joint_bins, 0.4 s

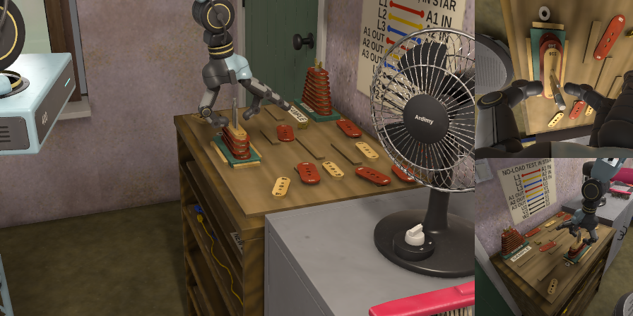R joints -51 39 -15 122 25 11 3, 530 353 100, 18 5 -98, 96 23 19, 36, tips 0 -31 157, 30 124 157, 0 28 160, -30 125 157. Torso joints 644. Camera 443 -1026 642, 6 90 -42, 100 -7 -1

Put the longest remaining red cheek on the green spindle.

128 128 128 128 128 128 128 93 128 117 138 128 121 134 128 141 138 128 121 134 128
